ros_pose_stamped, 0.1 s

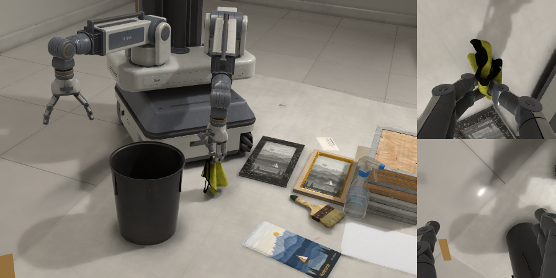R 303 -529 320, 0 0 -100, 0 100 0, 126, tips 0 -75 146, 12 74 147, -12 74 147. L 467 -47 161, -6 0 -100, -97 -22 6, 0, tips 0 6 146, 12 -6 147, -12 -7 147. Camera 1830 -712 1062, -80 37 -48, 40 92 5
right_pose: {position: {x: 0.3035, y: -0.5291, z: 0.3200}, orientation: {x: 0.000, y: -1.000, z: -0.001, w: 0.001}}
right_gripper: {position: 0.1261}
right_thumb: {thumb_x: 0.0000, thumb_y: -0.0749, thumb_z: 0.1456}
right_index: {index_x: 0.0115, index_y: 0.0736, index_z: 0.1467}
right_middle: {middle_x: -0.0115, middle_y: 0.0736, middle_z: 0.1467}
left_pose: {position: {x: 0.4673, y: -0.0468, z: 0.1609}, orientation: {x: 0.782, y: -0.622, z: -0.022, w: 0.019}}
left_gripper: {position: 0.0000}
left_thumb: {thumb_x: 0.0000, thumb_y: 0.0057, thumb_z: 0.1457}
left_index: {index_x: 0.0115, index_y: -0.0061, index_z: 0.1470}
left_middle: {middle_x: -0.0115, middle_y: -0.0067, middle_z: 0.1469}

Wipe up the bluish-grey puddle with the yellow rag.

right_pose: {position: {x: 0.3034, y: -0.5291, z: 0.3200}, orientation: {x: 0.000, y: -1.000, z: -0.001, w: 0.001}}
left_pose: {position: {x: 0.4679, y: -0.0468, z: 0.1610}, orientation: {x: 0.782, y: -0.622, z: -0.022, w: 0.020}}
left_thumb: {thumb_x: 0.0000, thumb_y: -0.0167, thumb_z: 0.1324}
left_index: {index_x: 0.0115, index_y: 0.0123, index_z: 0.1375}
left_middle: {middle_x: -0.0115, middle_y: 0.0111, middle_z: 0.1376}
